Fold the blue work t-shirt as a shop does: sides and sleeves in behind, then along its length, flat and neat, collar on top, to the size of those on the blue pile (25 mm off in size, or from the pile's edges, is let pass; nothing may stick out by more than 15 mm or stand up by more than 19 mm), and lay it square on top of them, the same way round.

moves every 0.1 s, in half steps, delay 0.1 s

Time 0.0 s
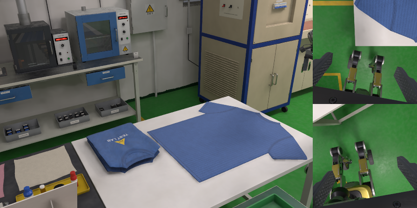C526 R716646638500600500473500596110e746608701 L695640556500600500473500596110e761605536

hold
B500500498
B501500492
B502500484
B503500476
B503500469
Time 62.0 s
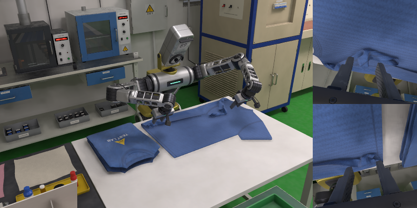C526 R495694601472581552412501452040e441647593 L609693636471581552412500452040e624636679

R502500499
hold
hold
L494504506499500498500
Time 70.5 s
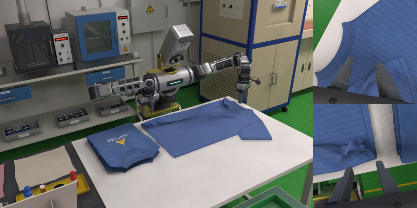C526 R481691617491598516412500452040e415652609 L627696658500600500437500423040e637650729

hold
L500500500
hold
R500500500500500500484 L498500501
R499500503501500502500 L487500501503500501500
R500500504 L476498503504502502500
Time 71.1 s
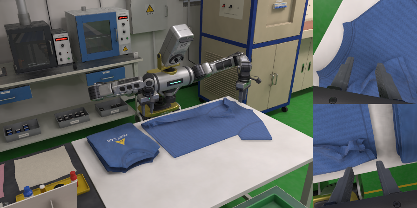C526 R481691618492598516412500452040e415652610 L627695658500600500437500423040e636649729

R500502507504502502500 L470496505504502502500
R501504509 L466496507503502505500
R503504508504502502500 L463498509503500505500
R503504508504502502500 L460498511505502504500e498488497
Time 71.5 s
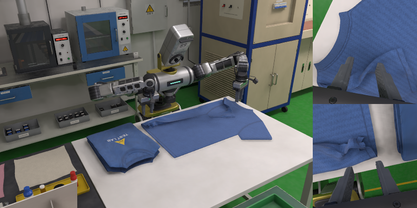C526 R481691619490598518412500453026e416652609 L621694658498600502436500423040e636648727

R501506509506502501500 L458498512506502506500e497486495
R501510509506502501500 L455498514506502506500
R504510510505502504500 L453500515507502507500
R505512511505502504500 L452500518505502508500
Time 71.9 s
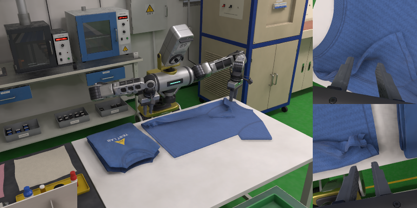C526 R481693621489597521411500454024e416652608 L611694661494600506435501424040e636646726

R505514511507502503500 L452502521505502508500
R505516511507504503500 L448506523507502507500
R506518513507506503500 L448514525507504507500
R506520513506506501500e503498498 L449520527507504507500
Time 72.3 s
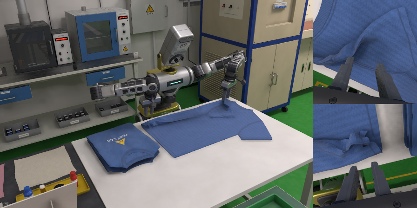C526 R482696623487596525410499456024e418652607 L601694665489599511434501425040e636645725

R506522510506504501500 L458524526507502507500
R507524507506504501500 L466526521506502506500
R506526506 L478528514503502505500e501504497
R502524503501502502500 L489530509502502503500e501504502
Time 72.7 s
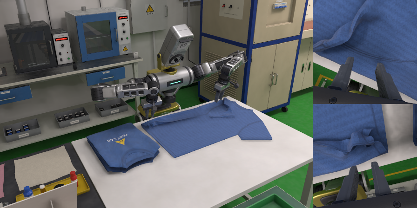C526 R484700626486594530409500459024e419652606 L591699670484598516432501427040e636646724

R501524502 L497530507
R503524501 L500532504501500502500
R503524501 L502532503
R502524499 L504530502
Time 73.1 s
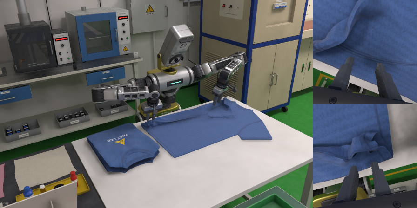C526 R484706626486594531408499460024e420653605 L590706672483597517431501427040e637648724

L504518502
R500504500
L500500500
hold
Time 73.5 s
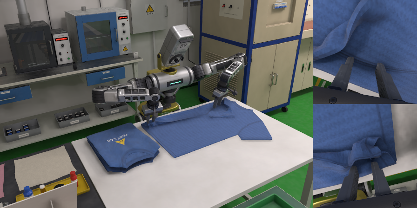C526 R484709626486594531408499460024e420654604 L590710672483597517431501427040e637649724

R501500497
R501500494 L507500503
R501502490 L512500504
R502502487502500499500 L515500505
R503502486 L515500505
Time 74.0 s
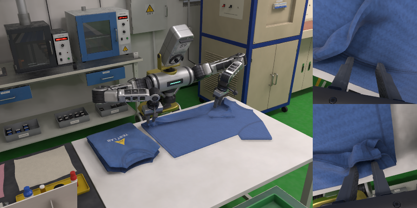C526 R485709625486594531408500460024e420655604 L592710673483597517432500427040e637651726

R503502486 L516500507
R502502485 L516500507
R502502485 L518500506
R502502485 L520500506
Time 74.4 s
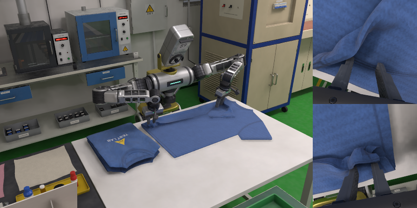C526 R485710622486594532408500460024e421655604 L595710674483597517431500427040e637653729

R501500483 L521500508
R501500483 L521500508
R503500482e503492498 L523500507
R503500482 L525500506
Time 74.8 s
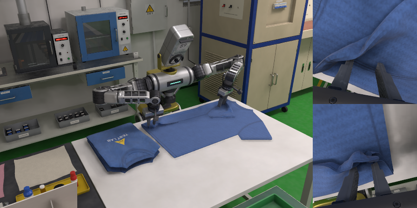C526 R486710618486594532408500460024e421655603 L599710676483597517431500427040e637656733

R503500479 L526502508
R502500477 L526502508
R502500477 L528500506
R502500477 L529498505
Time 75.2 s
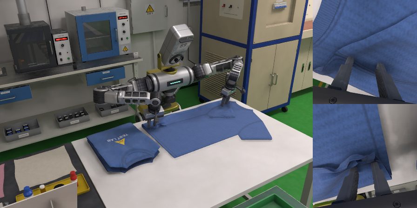C526 R486710614486594532408500460024e422654603 L605710677482597517431500427040e636658737

R502500477 L530500507
R503500475 L530500507
R504500472 L530500507
R504500472 L530500507
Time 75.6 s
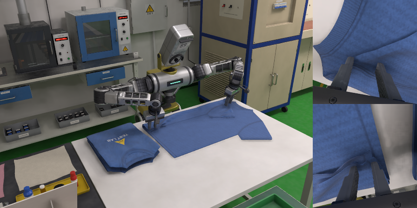C526 R487710609486594532408500460024e423654602 L611710679482597517431500427040e635661740

R504500469 L532500506
R504500469 L531500504
R504500469 L528498504
R504500472 L525498503
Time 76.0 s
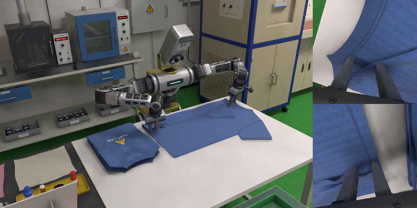C526 R488710602486594532408500460024e425654600 L618710680482597517432500427040e634663742

R506498475497498499500 L523498502499500498500
R508496479496498498500 L519498500497502499500
R508494483493498497500 L514496500496502498500
R507492484493498497500e503488501 L513492499498502497500
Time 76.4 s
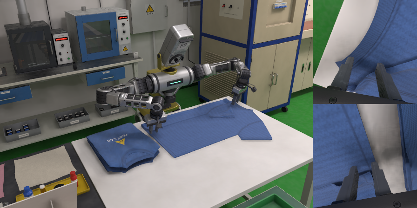C526 R489709597487594530409500459024e427653599 L623709681483597516431500428040e634664744

R506486487493498497500 L512488497498504497500
R506484487493496497500 L512486497498504497500
R504484488493496497500 L509486499498502497500
R504484488493498497500 L508486497498502497500
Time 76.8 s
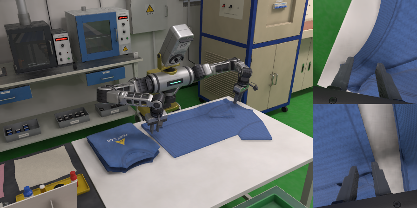C526 R491707594489596526410501457024e428651599 L625707680485598515429500429040e634664744

R504484491493498497500 L508486497
R505484492494498499500 L507484496497502499500
R505482492494498499500 L505484497497502499500
R505484492496498498500 L503486498499502498500
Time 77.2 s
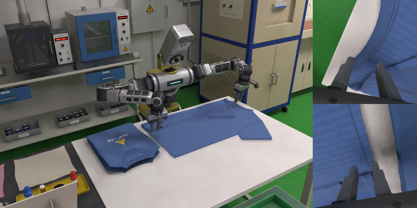C526 R492703592490597521410500456024e428650599 L627704680487598513429500430040e634663744

R502490496 L502492499499502498500
hold
R500500500
hold
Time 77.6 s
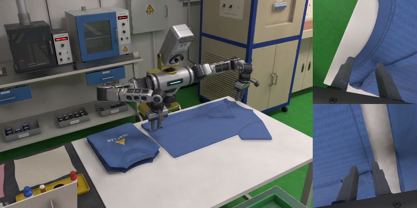C526 R492701591491598519411500455024e428649600 L627702680488599512428500431040e634663743

hold
B501500500
B503500500
B506500500
B508500500
B509500500
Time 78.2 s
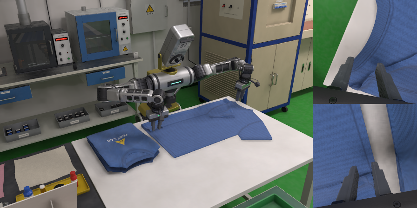C526 R493701589491598519411500455024e429649598 L629702678488599512428500431040e635663741

B510500500
B510500500
B509500500
B507500500
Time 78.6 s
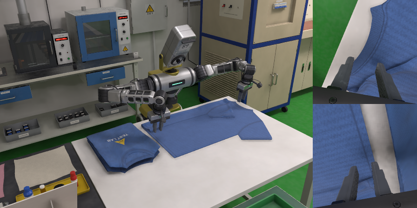C526 R495701586491598519411500455024e431649595 L630702674488599512428500431040e636663739

B505500500
hold
hold
L500500500
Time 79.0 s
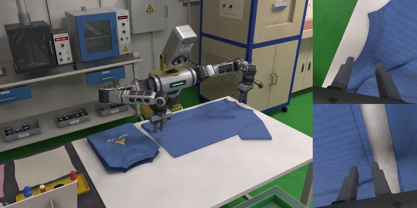C526 R496701584491598519411500455024e432649593 L631702673488599512428500431040e637663737

hold
hold
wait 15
R503496493497508499510 L501496483499494498494
R506494487496514500500 L501490464498488497500
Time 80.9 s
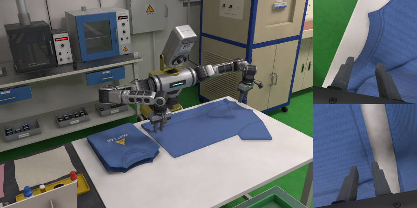C526 R496701584491598519411500455024e432649593 L631702673488599512428500431040e637663737

R508492483496518500500 L502488454498484497500
R510492482496520500500 L502490454498482497500
R510492482494520499500 L504490453498482497500
R509492480493520500500 L503488451498482497500
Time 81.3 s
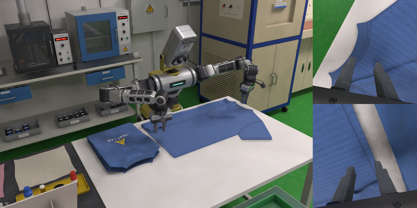C526 R498699580494598516405499470034e433648592 L632699662490599509438501421034e640656728

R509492480493522500500 L502488447497480495500
R511492479493526500500 L502490442497478495500
R511492477493528500500 L504490439497478495500
R512494474493528500500 L505490436497476495500e499466449
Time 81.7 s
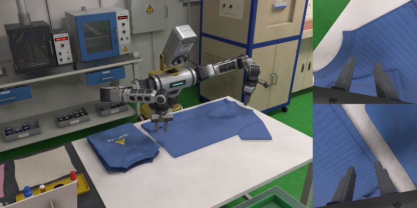C526 R500698576496599513401498485034e434648592 L633697651492599507450502414034e641652721

R512494474492528498500 L506490433496474493500
R512496474490530499500 L504490431496472493500
R513496471491534501500 L505494429496472493500
R514496470491534501500e514486496 L506496426496470493500
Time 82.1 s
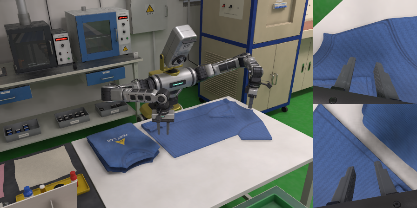C526 R503696571499600507400498508034e435647591 L634695637495600503468502405034e641645709

R515498472490534499500 L505496424496470493500
R514498470490536499500 L505498424496470493500
R514500470493536500500 L505500424497470495500
R514502470497536499500 L505502421499468498500e474488427
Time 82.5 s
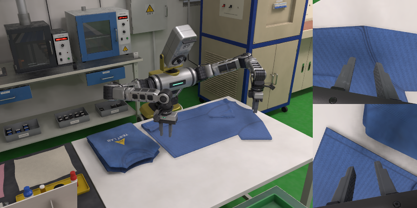C526 R506696564500600500406500534034e439644590 L635695621500600501490501401034e638641694

R513504468500536500500 L505504421499470498500e470492425
R513506468500536500500 L507506420499470498500e467500424
R514508470500536500500 L506506423498472501500
R514508473500534500500 L505508429498474501500
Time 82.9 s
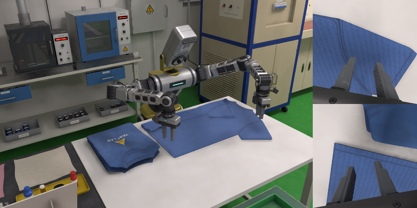C526 R510697557500600500420500561034e445643588 L637696602500600501515501401034e630641673

R512510474500532500500 L505512436499474498500
R511510477499530498500 L505512443499474498500
R511510479499528498500e517492497 L505512452499476498500
R508510483500526500500e517494497 L505514462500480500500
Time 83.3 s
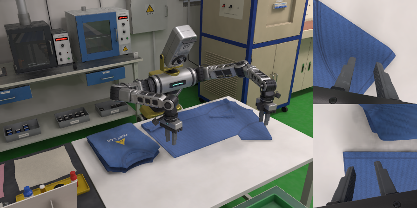C526 R512699552500600500436500577034e449643586 L638698589500600500533500406034e622645659

R508510486500524500500 L505514471500480500500
R506516487500522500500 L505516474499482498500
R505522490498514501500 L505522481499488498500
R504530491498508501500 L503532486500492500500
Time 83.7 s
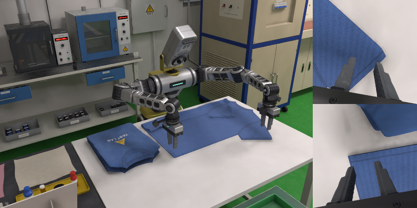C526 R514702549500600500448500586034e451643586 L639701584500600500544500410034e617649653

R503540493500506500500 L504544491500494500500
R502544496 L502548492500496500500
R501530497500502500500 L502532496
hold
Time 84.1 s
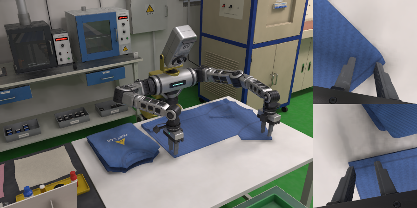C526 R514710548500600500451499587034e452646584 L640710582500600501548501412034e615655650

R500500500
hold
L500500500
R500504500 L500502500
R500506500
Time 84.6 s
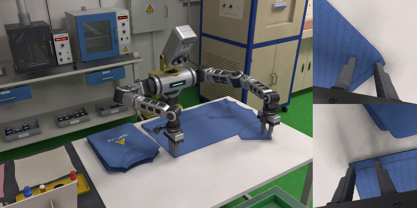C526 R514711548500600500452500588034e453647584 L640711582500600500548500412034e615655650

R500508500 L500504500
R500508500 L500504500
R500508500
R500508500 L500502500
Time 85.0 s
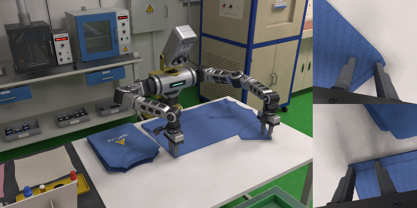C526 R514712548500600500452500587034e453648584 L640711582500600500548500412034e615656650

R500508500 L500502500
R500508500 L500504500
hold
L500504500
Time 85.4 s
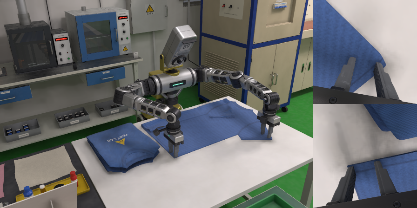C526 R514713548500600500452500588034e453648584 L640712582500600500548500412034e615656650

hold
L500504500
hold
hold
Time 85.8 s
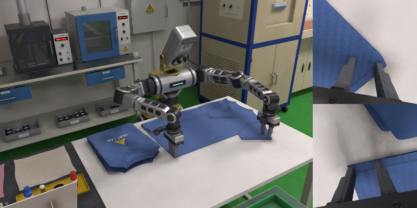C526 R514713548500600500452500588034e453648584 L640712582500600500548500412034e616656650

hold
R498508501500500500497 L500500500500500500497
R498508504500500500508 L498500501
R496506505500500500497 L498500504500500500497
R496508505 L498502504
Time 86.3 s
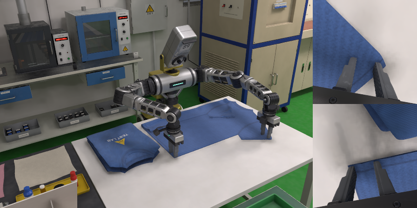C526 R514713548500600500452500587032e452648584 L640712582500600500548500412031e616656650

R496508505500500500497 L498504504500500500497
R497506507 L498504504
R496506505500500500497 L498504504500500500497
R496508505 L498506504
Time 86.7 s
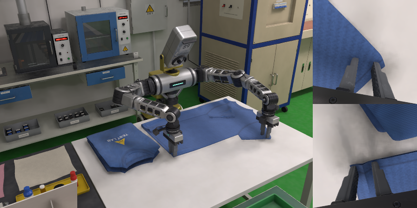C526 R514713549500600500452500587025e451648584 L639713583500600500548500412025e618655652

R498508504500500500497 L499506503500500500497
R498506504 L499506503
R498508504503500501497 L498506504500500500497
R496508505 L498506504
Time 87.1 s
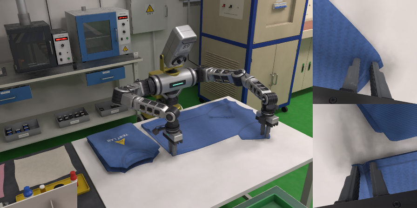C526 R513713550500600499452501587019e451648584 L639713584500600500548500412019e619654653

R496508505501500502497 L498508504502500499497
R496508505 L498508504
R498506504500500500497 L498506504501500502497
R498508504 L498508504501500502500
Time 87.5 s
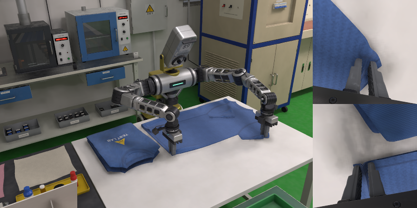C526 R513713551500600500452500587010e450648585 L638713585501600500548499412010e620653655

R497508502500500500497 L499508503501500502497
hold
L500508500502500499497
hold
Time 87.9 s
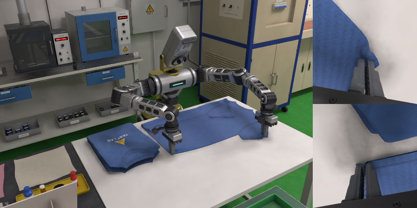C526 R513713551500600499452501587006e449648585 L638713585500600499548500412004e621653655

hold
hold
R498508501501500502497
L500508500501500502504
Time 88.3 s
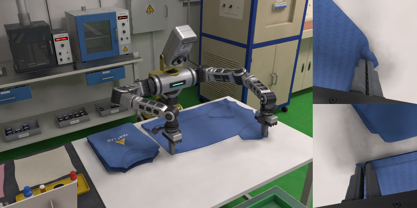C526 R513713551500600499452501587004e449648585 L638713585501600500548500412002e621653655

hold
hold
hold
R500508500503500501504
hold
